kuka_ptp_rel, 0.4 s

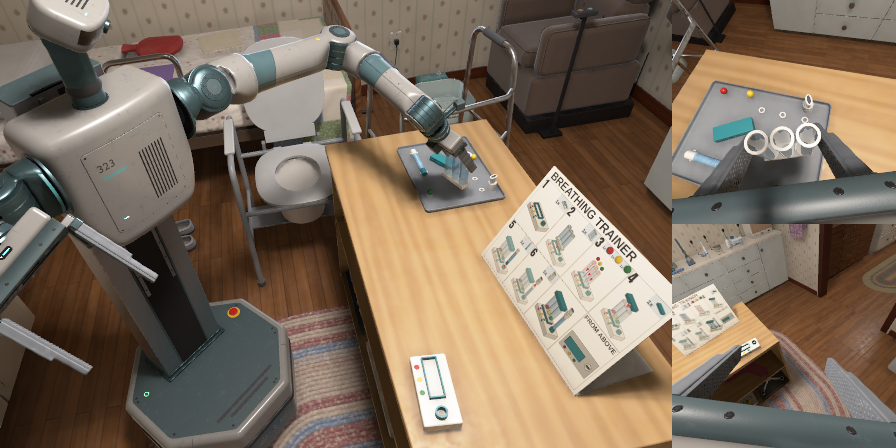R joints 90 66 -40 144 -94 92 77, 483 -264 1251, 74 27 -62, 12 -95 -28, 128. L joints 32 83 -45 101 -134 79 94, 501 739 883, 19 54 -82, 95 -33 0, 86. Torso joints 698. Base. Camera 975 -360 1780, -48 53 -70, 79 61 -7

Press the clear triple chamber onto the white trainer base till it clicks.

R: PTP_REL {A1 0.22, A2 -0.14, A3 0.02, A4 -0.10, A5 0.14, A6 0.18, A7 0.04}
L: PTP_REL {A1 8.05, A2 -8.03, A3 -3.89, A4 5.26, A5 -3.48, A6 10.01, A7 1.46}
L: GRIP(74.7)
SET_torso({t1 -1.2})
